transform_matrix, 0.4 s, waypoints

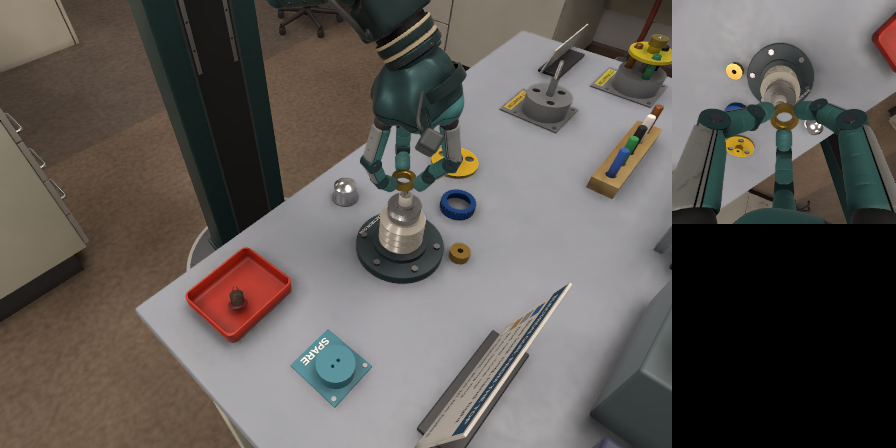R 554 -43 145, -1 0 -100, -93 -37 1, 24, tips 0 -20 152, 18 10 152, -18 10 152. Base. Camera 831 -360 516, -53 40 -74, 62 79 -2
matrix: 0.373 -0.928 -0.011 0.554 -0.928 -0.373 -0.005 -0.043 0.001 0.012 -1.000 0.145; gripper: 0.024; thumb: 0.000 -0.020 0.152; index: 0.018 0.010 0.152; middle: -0.018 0.010 0.152
base: 0.000 0.000 0.000

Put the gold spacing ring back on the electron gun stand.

matrix: 0.374 -0.927 -0.003 0.558 -0.927 -0.374 -0.001 -0.040 0.000 0.003 -1.000 0.133; gripper: 0.010; thumb: 0.000 -0.012 0.149; index: 0.008 0.005 0.147; middle: -0.008 0.004 0.147
